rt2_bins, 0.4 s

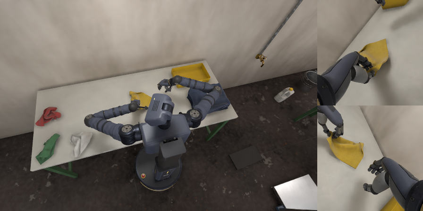R 479 -142 965, 1 1 -100, 70 71 1, 42, tips 15 18 124, 21 75 126, 4 76 125, -12 76 122, -28 78 110. L 396 108 887, 0 1 -100, -94 34 1, 3, tips 18 -42 122, 20 -60 125, 4 -59 124, -13 -56 122, -28 -58 109. Base. Camera -318 183 2170, 47 -18 -87, -27 -96 5

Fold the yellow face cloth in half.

0 144 167 101 130 126 176 126 128 126 128 128 130 128 128 130 128 128 130 128 128 130 128 128 128 128 128 128 128 255 128 128 128 128 128 128 128 128 128 128 128 128 128 128 128 128 128 128
